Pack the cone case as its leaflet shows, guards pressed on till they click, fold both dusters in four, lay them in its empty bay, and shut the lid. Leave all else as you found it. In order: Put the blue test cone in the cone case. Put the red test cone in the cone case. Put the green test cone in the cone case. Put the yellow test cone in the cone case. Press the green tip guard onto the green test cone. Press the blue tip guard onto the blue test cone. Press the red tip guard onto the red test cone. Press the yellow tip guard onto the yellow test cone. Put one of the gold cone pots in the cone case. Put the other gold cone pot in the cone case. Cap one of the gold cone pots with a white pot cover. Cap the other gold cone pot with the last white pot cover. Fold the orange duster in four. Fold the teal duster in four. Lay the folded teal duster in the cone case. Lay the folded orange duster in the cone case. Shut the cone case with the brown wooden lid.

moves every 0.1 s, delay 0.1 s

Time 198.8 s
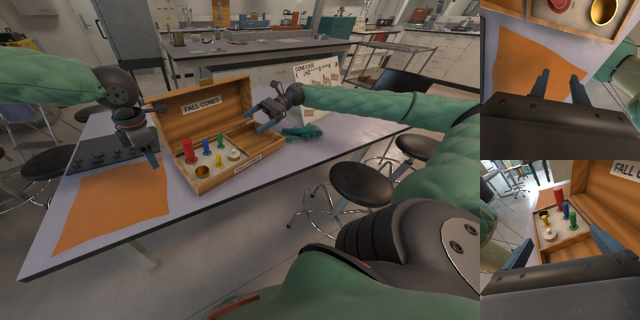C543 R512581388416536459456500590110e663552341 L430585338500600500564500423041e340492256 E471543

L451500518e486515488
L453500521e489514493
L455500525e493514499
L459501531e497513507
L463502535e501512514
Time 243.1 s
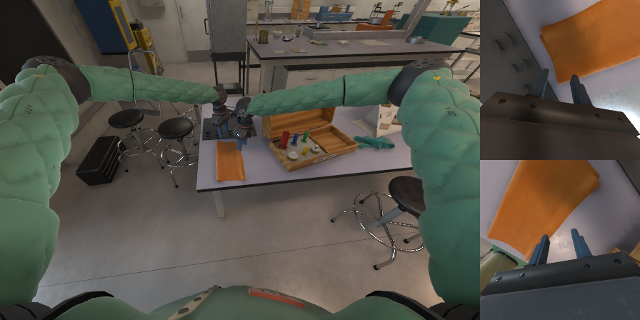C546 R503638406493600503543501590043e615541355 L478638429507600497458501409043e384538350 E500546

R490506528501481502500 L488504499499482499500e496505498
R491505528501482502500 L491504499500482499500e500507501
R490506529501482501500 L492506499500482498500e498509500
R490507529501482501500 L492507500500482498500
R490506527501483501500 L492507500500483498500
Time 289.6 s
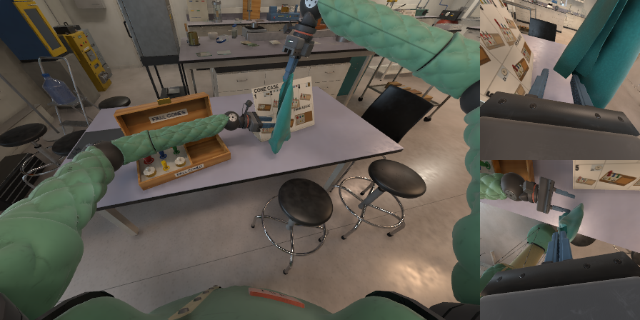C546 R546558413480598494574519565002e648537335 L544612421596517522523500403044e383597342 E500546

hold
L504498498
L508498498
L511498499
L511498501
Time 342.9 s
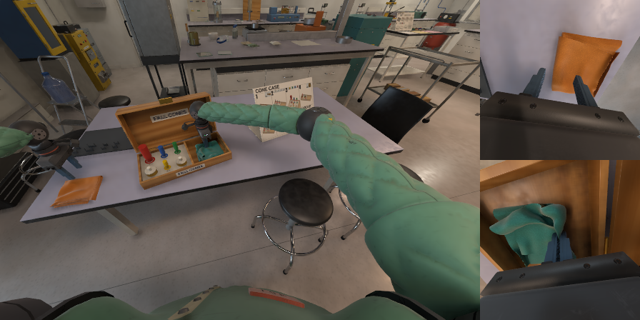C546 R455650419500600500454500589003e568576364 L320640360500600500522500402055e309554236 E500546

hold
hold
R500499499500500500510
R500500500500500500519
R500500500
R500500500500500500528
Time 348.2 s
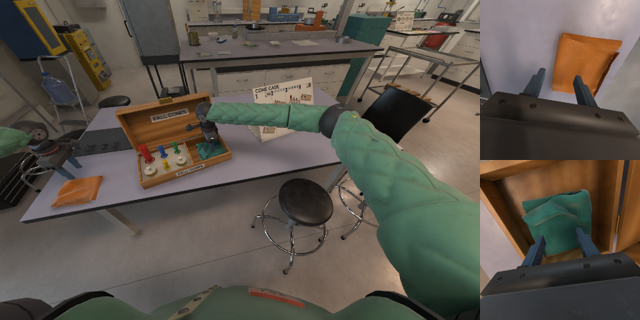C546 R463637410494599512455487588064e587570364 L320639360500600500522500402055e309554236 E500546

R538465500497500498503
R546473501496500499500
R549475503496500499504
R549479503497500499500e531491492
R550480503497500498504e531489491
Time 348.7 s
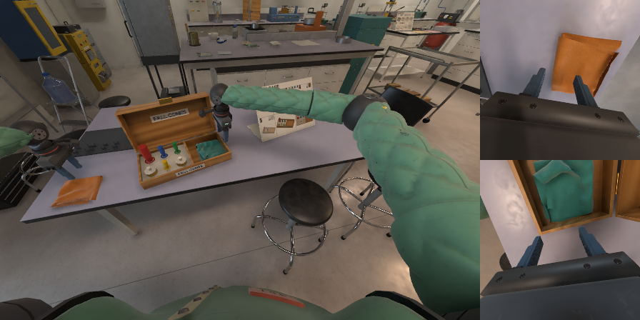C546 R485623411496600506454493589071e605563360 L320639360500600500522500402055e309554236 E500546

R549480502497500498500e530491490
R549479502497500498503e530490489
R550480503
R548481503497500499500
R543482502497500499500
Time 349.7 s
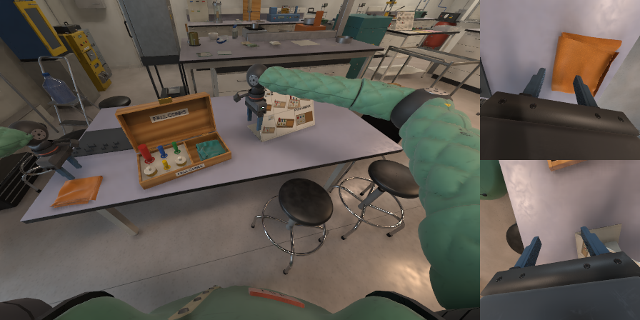C546 R519610414500600500454500589081e629555351 L319639360500600500522500402055e308554237 E500546

hold
R501498498
hold
hold
hold
L500507498498499500495
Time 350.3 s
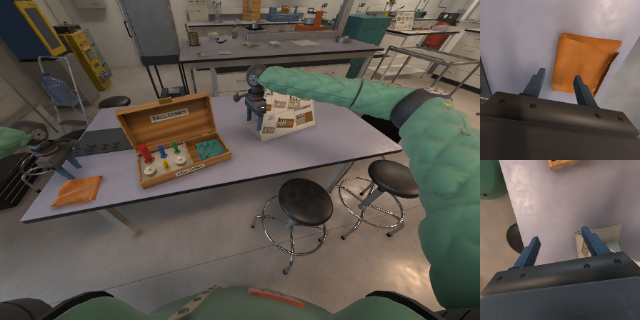C546 R519610414500600500454500589081e629555351 L319639360500600500522500402055e308554237 E500546

L498515497496498500489
L498520496496498499500
L498519496496498499500
L499514496
L500509498
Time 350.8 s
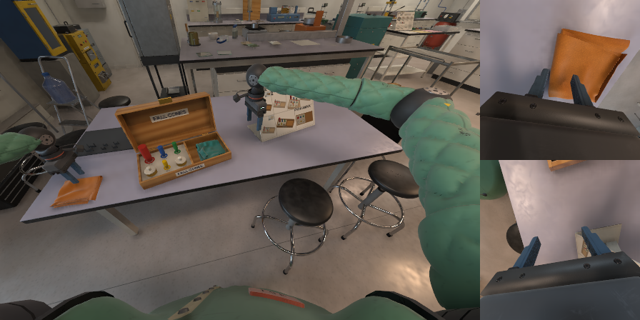C546 R519610414500600500454500589081e629555351 L318649359502600494525494403044e309554241 E500546

L501506499
L501505500
L501503499
hold
hold
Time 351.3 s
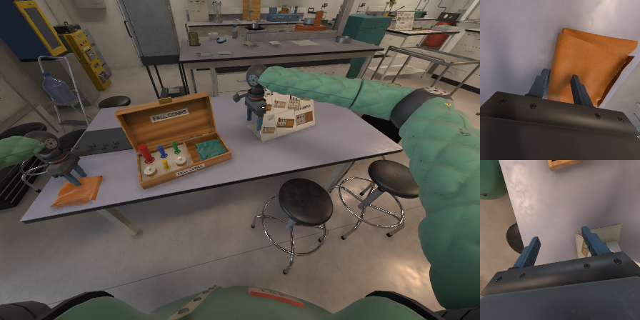C546 R519610414500600500454500589081e629555351 L318652359502600494525494403044e309554242 E500546

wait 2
L501501499
L501505500
L501507499
L501506499500500500493
L500502498
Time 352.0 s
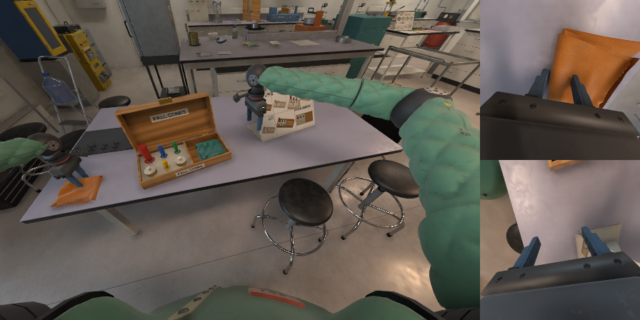C546 R519610414500600500454500589081e629555351 L318655359502600494525494403044e309554243 E500546

L501500497500500500488
L501500497
L501500496500500500491
hold
L501500496500500500495
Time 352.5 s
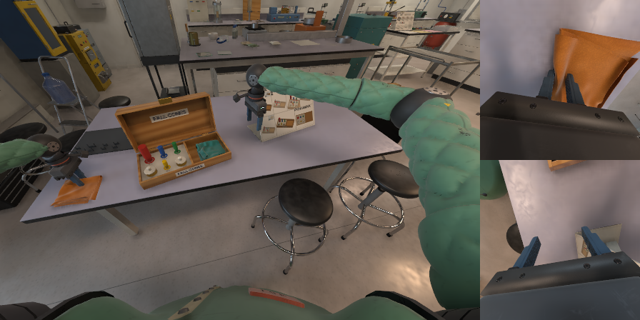C546 R519610414500600500454500589081e629555351 L318655358502600494525494403023e309554242 E500546

hold
L502500497500500500493
L502500496
L502500496500500500495
L502500496
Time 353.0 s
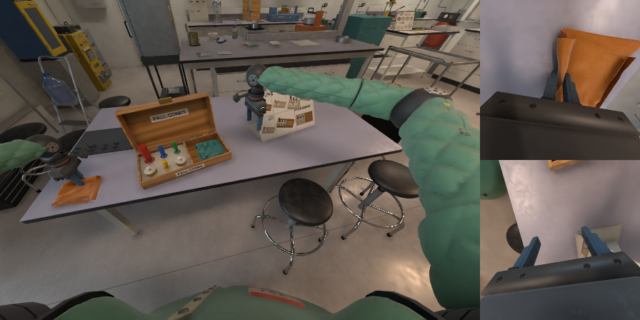C546 R518610414500600500454500589081e629555351 L318655357502600494525494403007e308555241 E500546

L502500496
hold
L501500496
hold
hold
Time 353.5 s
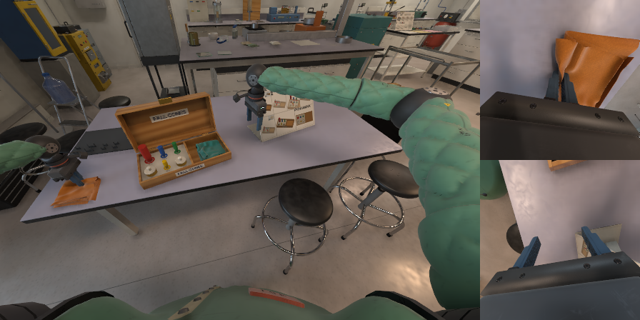C546 R518610414500600500454500589081e629555351 L319655356502600494524494403007e308555240 E500546

hold
L502494498
L502487498
L502482498500500500495
L502481498
L503481498
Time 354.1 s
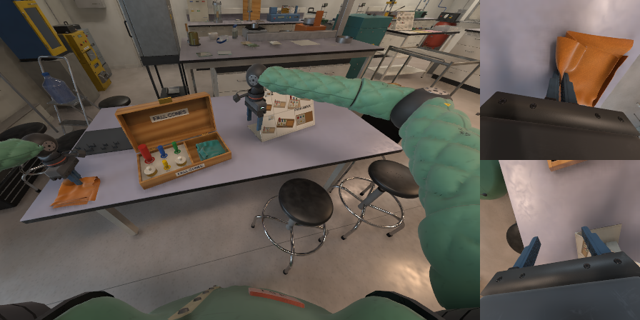C546 R519610414500600500454500589081e629555351 L319650356502600494525494403003e308555238 E500546

L503481498
L503482498
L502483497501500500500
L503483497502500500500
L503482496502500501500
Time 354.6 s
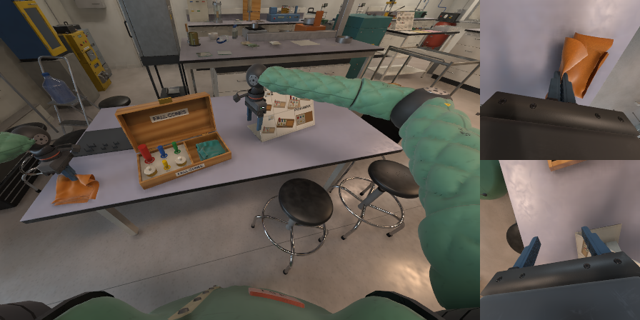C546 R519610414500600500454500589081e629555351 L320642355502600495525495403003e308555234 E500546

L504483496502500501500
L503484497
L502489498501500500500
L501494498
hold
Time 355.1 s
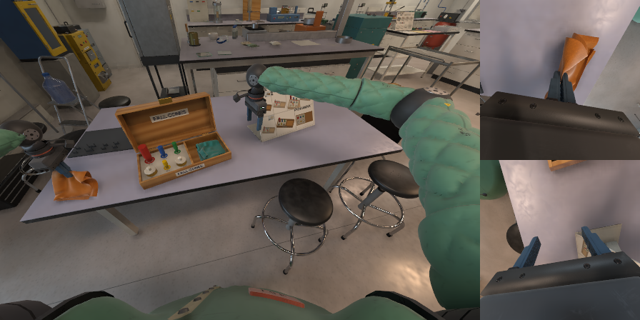C546 R519610414500600500454500589081e629555351 L321635354501600498525498403003e308555231 E500546

hold
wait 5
L503491498501499500500
L506482498
L509474497501499501500
L513471498501499501500
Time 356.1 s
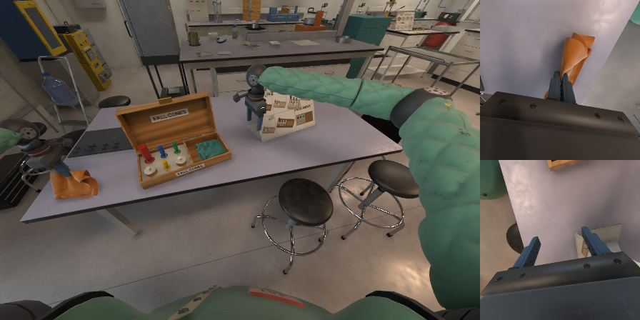C546 R519610414500600500454500589081e629555351 L322631354501600499526499403003e308555229 E500546

L519471497501499500500
L523474498501499500500
L526478497500498500500
L527479498
L527481498
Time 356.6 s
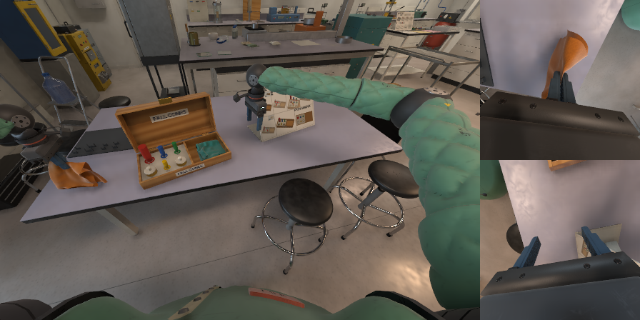C546 R519610414500600500454500589081e629555351 L333619353500600500528500404003e308555228 E500546

L527480498500499500500
L524483497
L519486498500499500500
L511492499
L505496499
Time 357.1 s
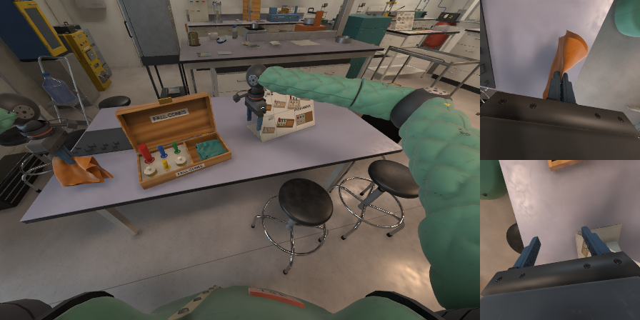C546 R519610414500600500454500589081e629555351 L344611352500600500530500404003e308554231 E500546

hold
hold
hold
hold
hold
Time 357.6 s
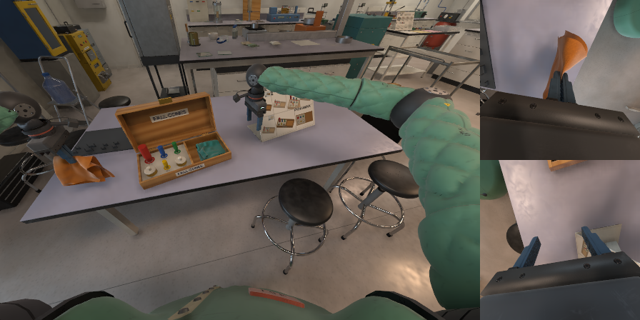C546 R519610414500600500454500589081e629555351 L344611352500600500530500404003e308554231 E500546

hold
hold
hold
hold
hold
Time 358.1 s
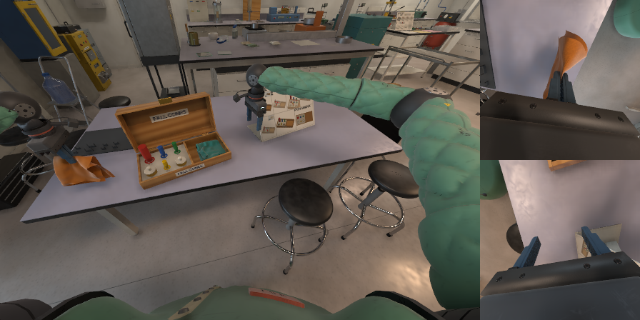C546 R519610414500600500454500589081e629555351 L344611352500600500530500404003e308554231 E500546

hold
hold
hold
hold
L512496499500499500500
L524494500
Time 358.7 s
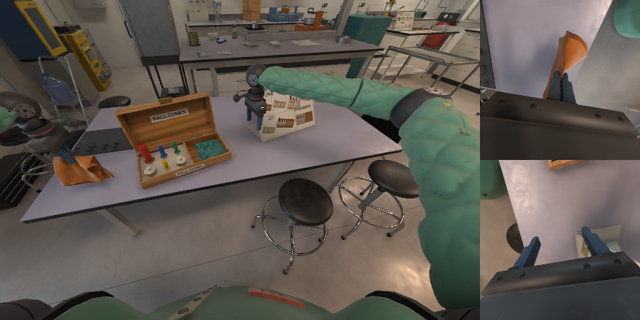C546 R519610414500600500454500589081e629555351 L346611352500600500530500405003e308554231 E500546

L536492501500499500500
L543491501500498500500
L547490501
L546491500500499499500
L546492500500498499500
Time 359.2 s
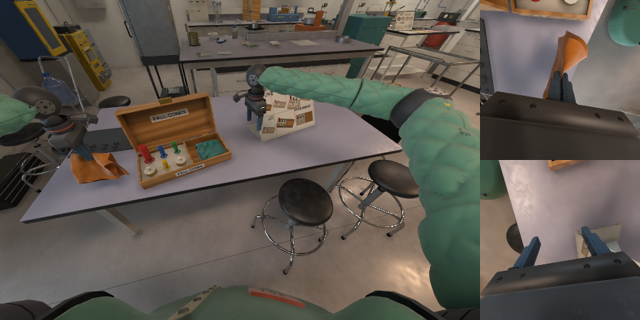C546 R518610414500600500454500589081e629555351 L366607353500600500532500405003e308551241 E500546

L546492501
L547492502500498500500
L546494503e507491538
L547496504500498500500e508490541
L547496506e510490544
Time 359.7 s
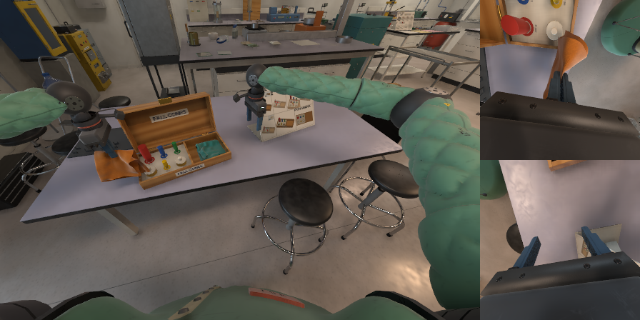C546 R518610414500600500454500589081e629555351 L390605355500600500535500406003e311548257 E500546

L547498506500498500500e511491544
L547498506e513490545
L547499507500498499500
L547499507
L546500507500498500500
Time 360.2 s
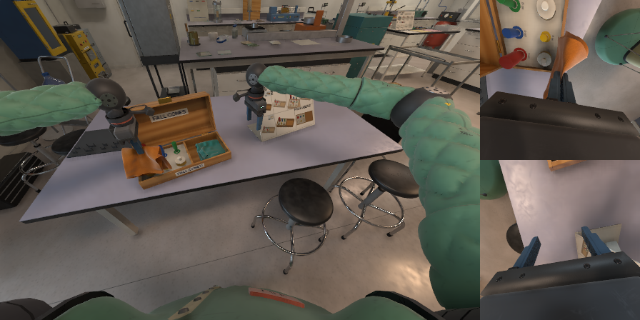C546 R518610414500600500454500589081e628555351 L414605359500600499538499408003e317543278 E500546

L546500507
L547501508501498500500e524494548
L546502508e525495546
L546504508500498499500e529496547
L545506508e529499545
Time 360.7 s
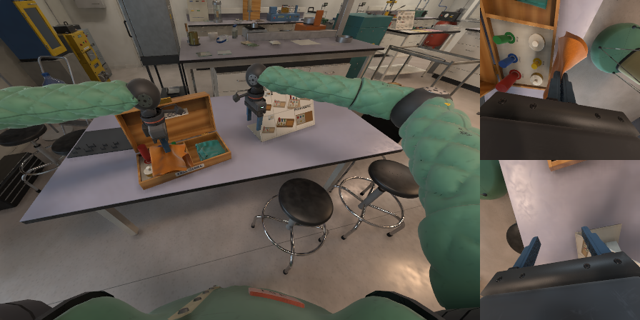C546 R518610413500600500454500589081e628555350 L437607364500600500541500409003e328540300 E500546

L545508510500498500500e531500545
L544510511501498500500e532503543
L544512511501498500500e534504542
L543513511e535505540
L543514511500498500500e536508539
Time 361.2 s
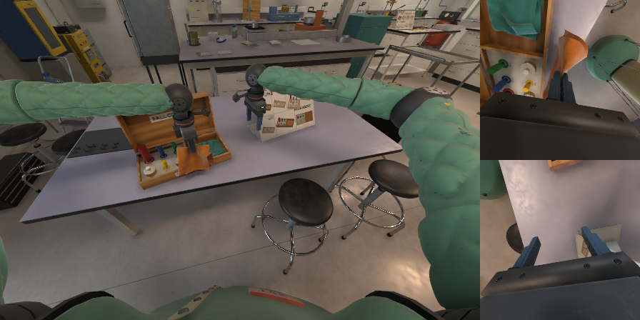C546 R518610413500600500454500589081e628555350 L459613370500600500544500410003e344540321 E500546

L541513510500498500500e536509536
L536511509e532507530
L527508507501499499500
L516504504
L506500500
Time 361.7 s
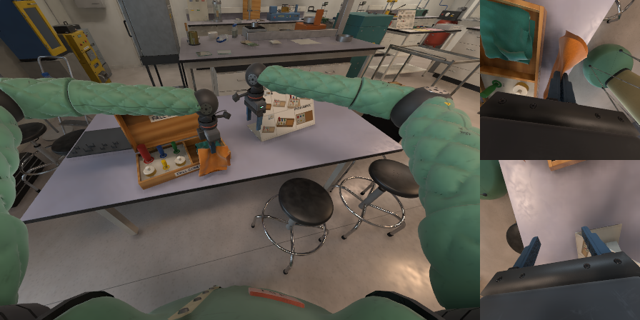C546 R518610413500600500454500589081e627555350 L474618374500600500546500411003e356542333 E500546

hold
hold
hold
hold
L500499500
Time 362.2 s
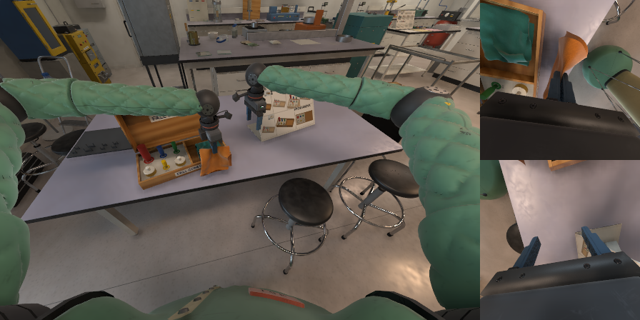C546 R518610413500600500454500589081e628555350 L475618374501600500546500411003e357542334 E500546

hold
hold
hold
hold
hold
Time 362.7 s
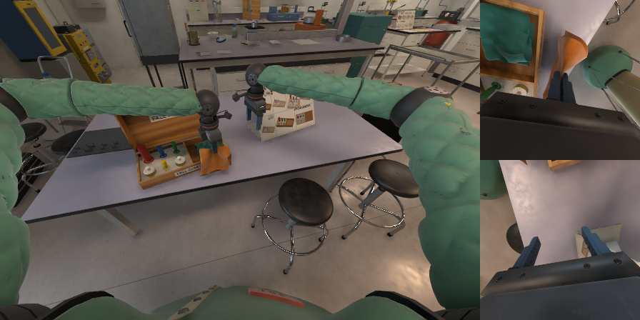C546 R518610413500600500454500589081e628555350 L474619374501600500546500411003e356542334 E500546

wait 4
L498500504
L495503510
L492505516
L491506519
L491506521
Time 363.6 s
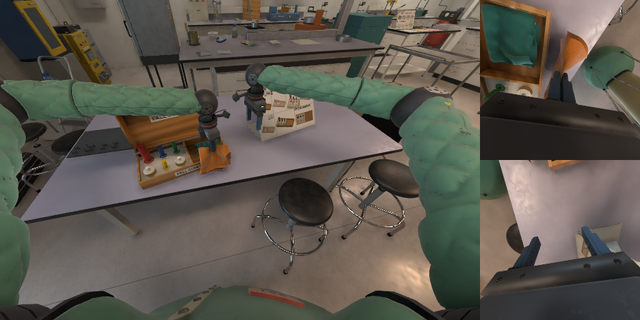C546 R518610413500600500454500589081e628555350 L471621381501600500546500411003e356544333 E500546

L491507521
L491508520e506505505
L491510519
L491511519
L490513518
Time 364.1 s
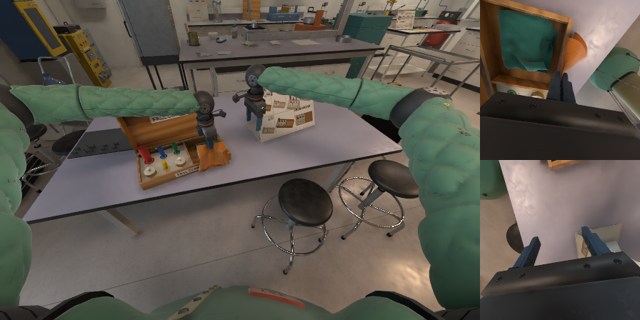C546 R518611413500600500454500589081e628555350 L466627391501600500546500411003e356547334 E500546

L491512518
L491512518
L491512518
L491512518
L491513518e508508507
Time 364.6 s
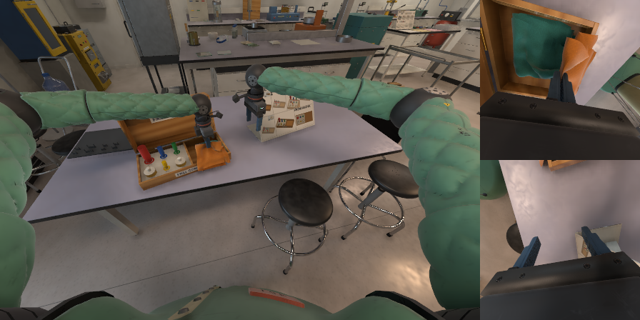C546 R518611413500600500454500589081e628555350 L461635401501600500546499411003e357551334 E500546

L491512518
L491511518
L491511518
L491512518
L491512518
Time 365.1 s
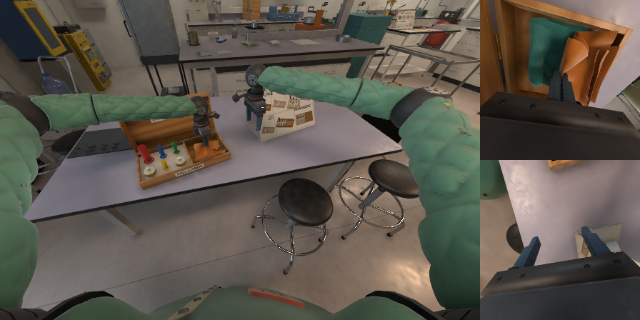C546 R518610413500600500454500589081e628555350 L456641411501600500546499411003e358554335 E500546

L491511518
L491510519
L492509516e511507508
L494507512
L497503506
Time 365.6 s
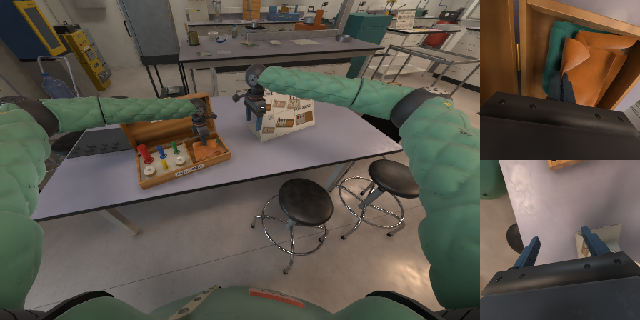C546 R518610413500600500454500589081e628555350 L452647420501600500546500411003e361556337 E500546

hold
L500498499
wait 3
L501499500500500501510
L500500501500500501519
L500500501
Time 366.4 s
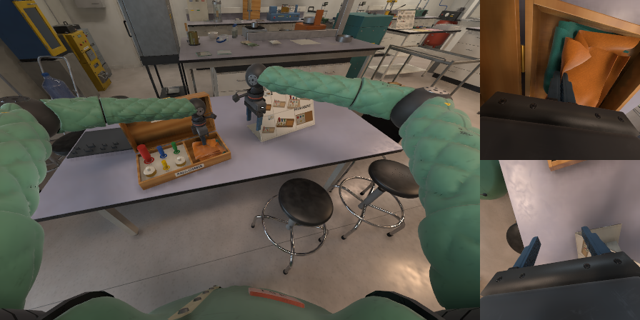C546 R518610413500600500454500589081e628555350 L451647420500600500546500411018e361556337 E500546

L500500500500500500513
hold
L500498499500500500513
L500497499
L501496499
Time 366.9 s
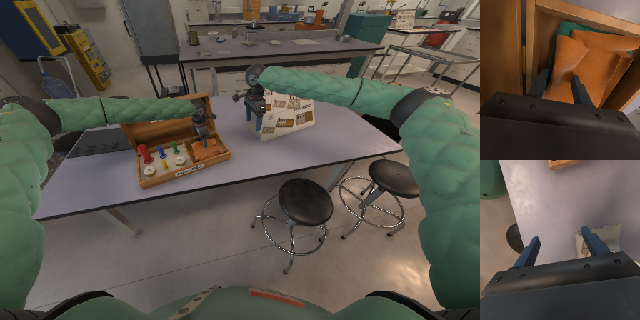C546 R518610413500600500454500589081e628555350 L451648421500600500546500411048e361557337 E500546

L502489497
L502482496500500500504
L502477495
L503478494500500500506
L504478491
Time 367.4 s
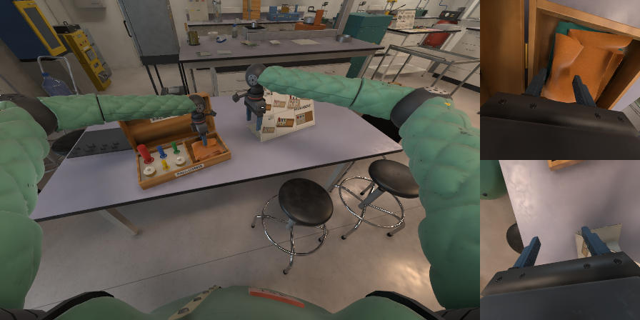C546 R518610413500600500454500589081e628555350 L452641419500600500546500411058e360554336 E500546

L504480487500500500506e500493501
L504480484e500493500
L505480484500500500506e500495500
Re495502503 L505480484e500495500
L504482485
